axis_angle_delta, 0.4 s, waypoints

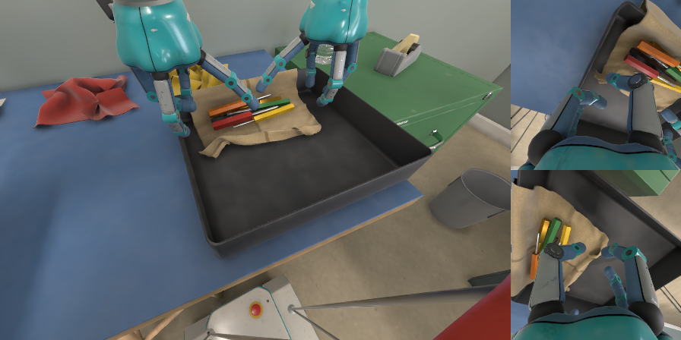R 377 -259 83, -1 0 -100, -96 30 1, 43, tips 0 -28 123, 19 0 121, 0 28 123, -94 0 109. L 395 -45 88, 4 0 -100, 94 -35 4, 42, tips 0 28 123, -11 0 104, 0 -28 123, -96 0 108. Base. Head -26 52. Camera 145 -33 253, 56 -27 -78, -44 -90 0

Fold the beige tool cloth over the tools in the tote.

right position: -1.1 -0.2 -0.8; rotation: 0.00 0.00 1.00 13.0; gripper: 4.3; thumb: 0.0 0.0 0.0; index: -1.1 0.0 -0.6; middle: 0.0 0.0 0.0; ring: -0.4 0.0 -0.3
left position: -1.2 -1.6 -1.1; rotation: -0.05 0.11 0.99 15.5; gripper: 4.2; thumb: 0.0 0.0 0.0; index: -0.7 0.0 -0.9; middle: 0.0 0.0 0.0; ring: -0.2 0.0 -0.2
base: 0.0 0.0 0.0
